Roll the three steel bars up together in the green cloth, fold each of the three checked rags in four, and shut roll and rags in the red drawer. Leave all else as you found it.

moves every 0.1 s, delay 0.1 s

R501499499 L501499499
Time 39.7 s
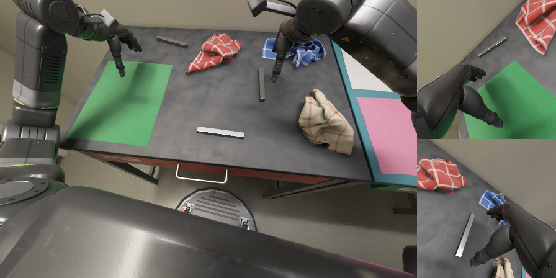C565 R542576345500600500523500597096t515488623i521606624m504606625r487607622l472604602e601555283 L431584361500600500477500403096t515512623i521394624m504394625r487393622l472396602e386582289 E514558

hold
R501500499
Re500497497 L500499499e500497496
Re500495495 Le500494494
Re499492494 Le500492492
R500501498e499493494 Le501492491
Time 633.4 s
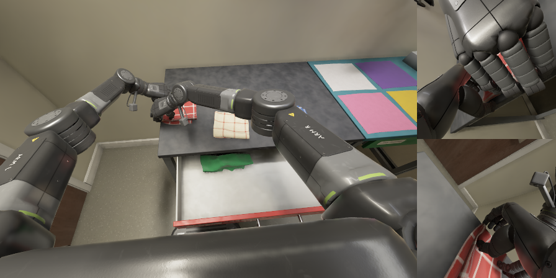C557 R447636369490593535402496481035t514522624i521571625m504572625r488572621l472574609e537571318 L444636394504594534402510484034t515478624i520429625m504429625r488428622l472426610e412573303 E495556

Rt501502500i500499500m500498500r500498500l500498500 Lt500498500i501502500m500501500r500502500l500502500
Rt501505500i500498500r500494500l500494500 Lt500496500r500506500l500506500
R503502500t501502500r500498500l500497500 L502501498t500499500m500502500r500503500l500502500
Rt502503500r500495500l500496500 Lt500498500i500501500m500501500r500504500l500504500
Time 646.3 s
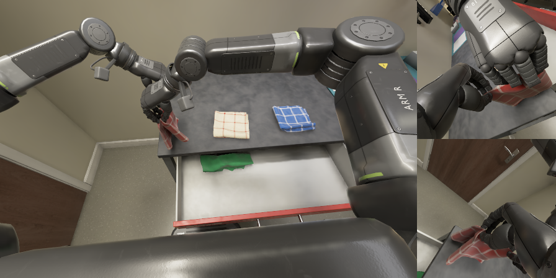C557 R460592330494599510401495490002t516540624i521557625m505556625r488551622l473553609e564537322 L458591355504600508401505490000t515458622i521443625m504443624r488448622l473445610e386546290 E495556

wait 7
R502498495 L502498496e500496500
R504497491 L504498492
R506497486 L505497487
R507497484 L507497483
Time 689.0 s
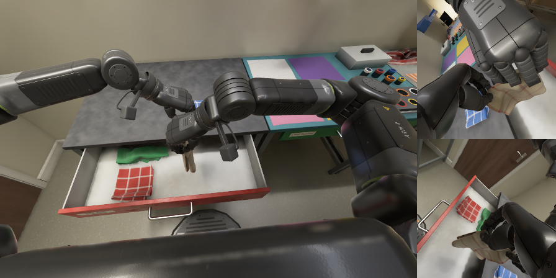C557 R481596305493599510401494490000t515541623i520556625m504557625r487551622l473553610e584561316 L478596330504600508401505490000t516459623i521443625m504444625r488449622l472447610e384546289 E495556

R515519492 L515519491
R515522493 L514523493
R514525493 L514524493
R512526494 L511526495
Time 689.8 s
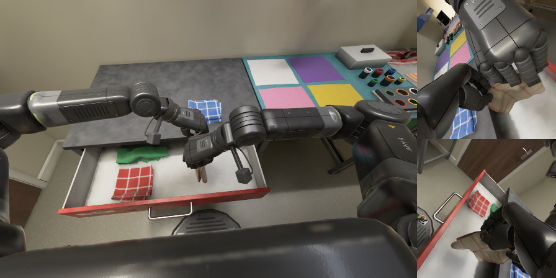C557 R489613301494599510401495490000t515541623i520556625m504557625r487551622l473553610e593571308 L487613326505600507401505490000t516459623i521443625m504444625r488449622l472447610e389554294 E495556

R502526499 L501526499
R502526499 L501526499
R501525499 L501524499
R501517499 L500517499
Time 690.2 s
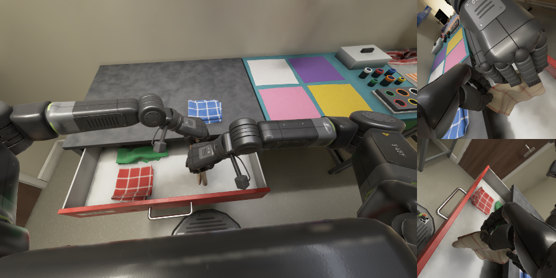C557 R490623301494599510401495490000t515541623i520556625m504557625r487551622l473553610e595576305 L488623326505600507401505490000t516459623i521443625m504444625r488449622l472447610e391559294 E495556

hold
hold
hold
hold
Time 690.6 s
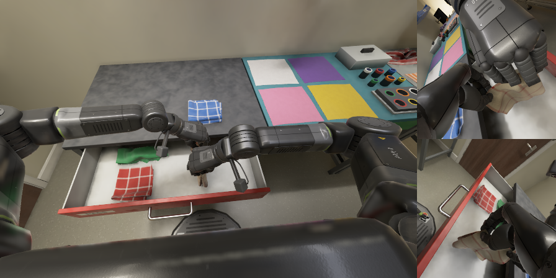C557 R490628301494599510401495490000t515541623i520556625m504557625r487551622l473553610e595579304 L488628326505600507401505490000t516459623i521443625m504444625r488449622l472447610e391562294 E495556

hold
R499499500
L500499500
hold
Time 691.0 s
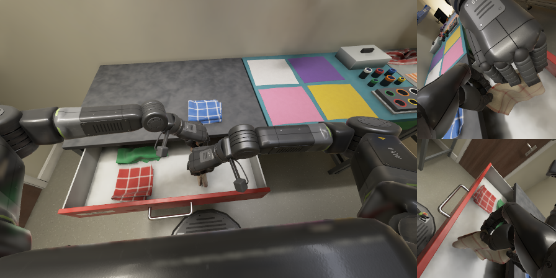C557 R490628301494599510401495490000t515541623i520556625m504557625r487551622l473553610e595579304 L487628326505600508401505490000t516459623i521443625m504444625r488449622l472447610e391562294 E495556

hold
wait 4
R499509499500500499500e496501502 L498509499500500499500
R497519499500500497500 L496519499500500498500
R493524498500500496500 L492524498500500496500
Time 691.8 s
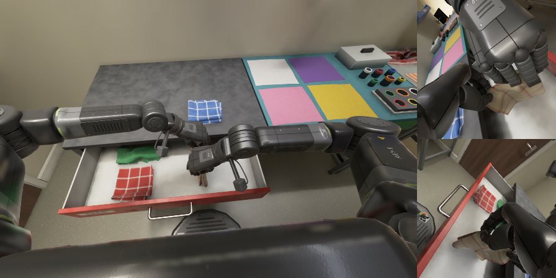C557 R490629301494599510401495490000t515541623i520556625m504557625r487551622l473553610e594579304 L487628326505600508401506490000t516459623i521443625m504444625r488449622l472447610e391562294 E495556

R488520498501500495500 L489520498501500495500
R481515497501500494500 L481516497501500494500e484508483
R475512496501500494500 L475512497501500494500
R473510496501500494500 L472510496501500494500
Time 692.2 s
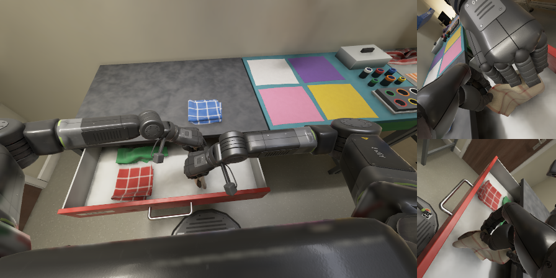C557 R486637301500599510401501490000t515541623i520556625m504557625r487551622l473553610e587583306 L484636326511599508401512490000t516459623i521443625m504444625r488449622l472447610e388568290 E495556

R473510496501500495500 L473510496501500494500
R475510496501500495500 L475510496500500495500
R476510496501500495500 L476510497500500495500
R476511497501500495500 L476511497500500496500
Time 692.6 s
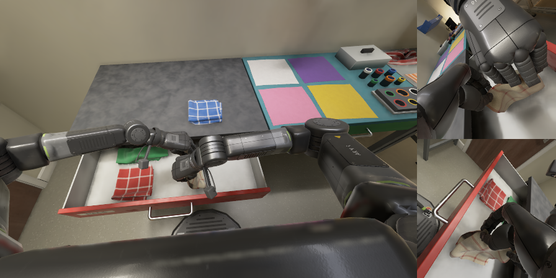C557 R477641300507599511401509490000t515541623i520556625m504557625r487551622l473553610e574587310 L474641325518598509402519490000t516459623i521443625m504444625r488449622l472447610e381571281 E495556

R477511497500500495500 L476512497501500495500
R477513497500500496500 L477513497501500495500
R478513497501500496500 L478514497501500495500
R478515497501500496500 L479515497500500496500
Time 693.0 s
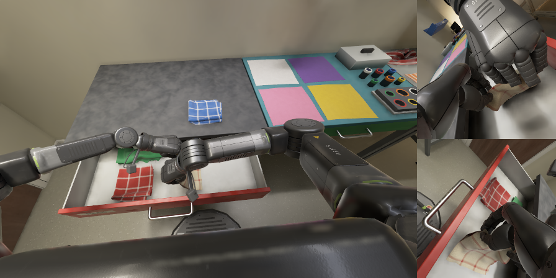C557 R468646299514598511402515490000t515541623i520556625m504557625r487551622l473553610e561589311 L465645324525596510404526490000t516459623i521443625m504444625r488449622l472447610e377576272 E495556

R479515497501500496500 L479516497500500497500
R480516497501500497500 L480517498500500497500
R481517497501500497500 L480517498500500497500
R481518497500500497500 L482518498500500497500e499509489
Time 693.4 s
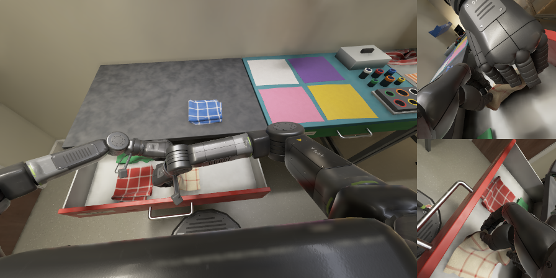C557 R460652298520597512403521490000t515541623i520556625m504557625r487551622l473553610e550592310 L457651323529595510405530490000t516459623i521443625m504444625r488449622l472447610e376581265 E495556

R481518498500500497500 L482518497501500497500e500508491
R482518498e476510489 L482519497501500497500
R482517498501500498500e479515484 L482518498
R484517497e481520480 L484517498500500498500
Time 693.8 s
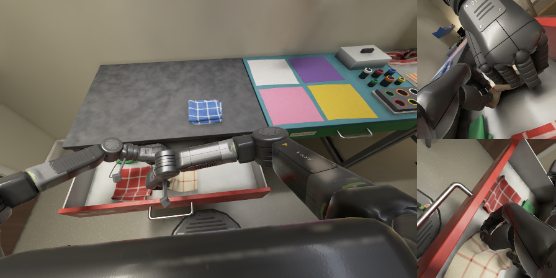C557 R453659297524596512404525490000t515541623i520556625m504557625r487551622l473553610e541595307 L450659322534594511407535490000t516459623i521443625m504444625r488449622l472447610e376584261 E495556

R485515497501500498500e482519480 L486515498500500498500
R489512498e486512485 L488512498
R492508499e488506491 L492509499
R496504499500500500500 L496505499500500500500
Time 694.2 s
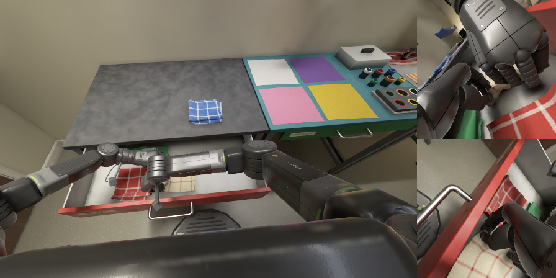C557 R447665296526596513404527490000t515541623i520556625m504557625r487551622l473553610e534601300 L444665322536593511408537490000t516459623i521443625m504444625r488449622l472447610e377587259 E495556

hold
hold
R501499500
hold
hold
